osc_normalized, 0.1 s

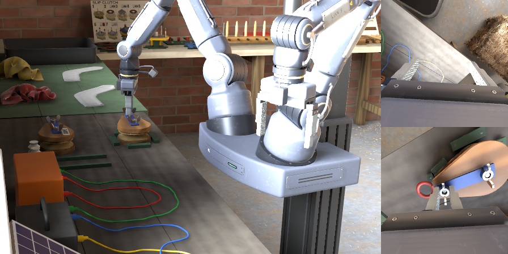R 230 -577 86, 0 0 -100, 48 88 0, 20. L 259 400 287, 0 0 -100, -39 92 0, 110. Base. Camera 1042 1470 695, -44 -85 -29, -89 45 3

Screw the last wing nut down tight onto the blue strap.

[-0.002, -0.001, -0.001, -0.001, 0.000, -0.341, 0.99, 0.000, 0.000, 0.000, 0.000, 0.000, 0.000, -1.00, 0.000, 0.000, 0.000]
